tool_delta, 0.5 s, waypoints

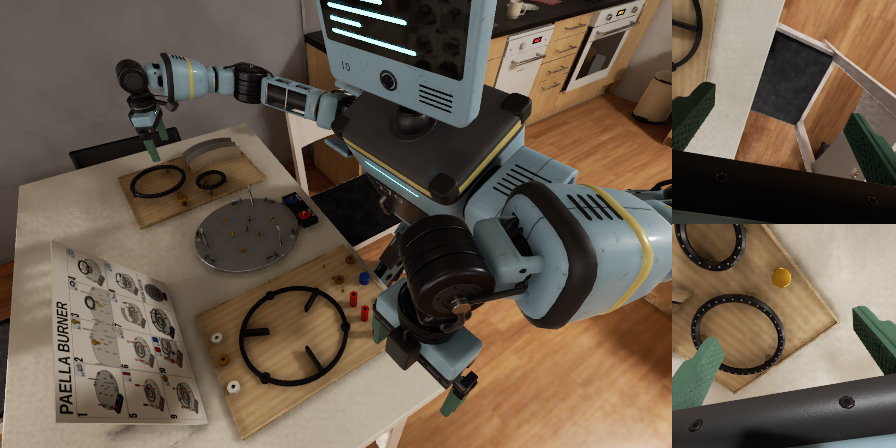R -537 572 935, 0 100 0, 14 0 -99, 110. L 93 461 206, 0 100 0, 62 0 -79, 110. Base. Camera 815, -1 70 72, 100 1 0

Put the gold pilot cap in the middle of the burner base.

R498501582500500500461 L500500500
